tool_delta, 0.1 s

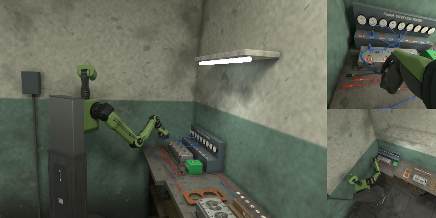R 26 580 1852, -8 93 34, 97 15 -18, 0, tips 10 37 105, 19 54 108, 7 45 62, -10 43 55. Base. Camera 1513, 1 16 99, 100 -5 0

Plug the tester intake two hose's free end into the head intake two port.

R493502520500500500501t508512495i502487492m500500500r500500500 B500500500
